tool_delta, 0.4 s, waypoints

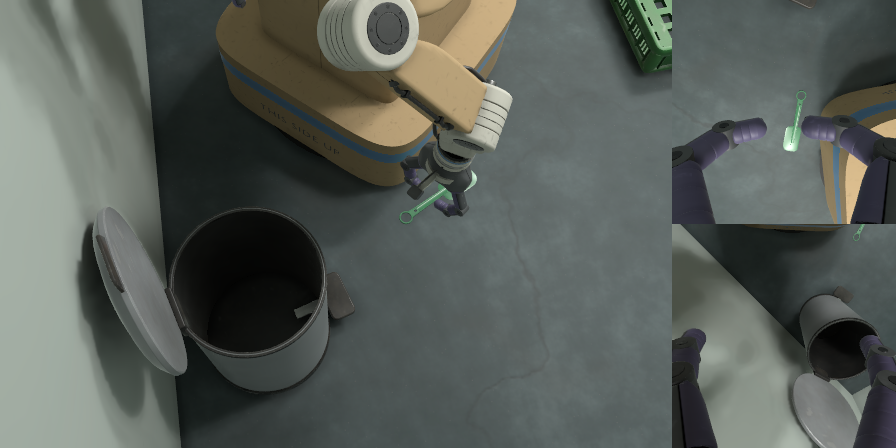R -186 730 652, 0 100 0, 82 0 -57, 126, tips 0 -74 146, 0 74 147. L 151 1106 501, -13 99 -2, -73 -8 68, 26, tips 0 21 130, 0 -21 131. Camera 1418, 0 92 38, 100 0 0

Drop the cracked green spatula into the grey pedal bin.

R500500500500500500500 L429512627507471484499t500500500i500500500
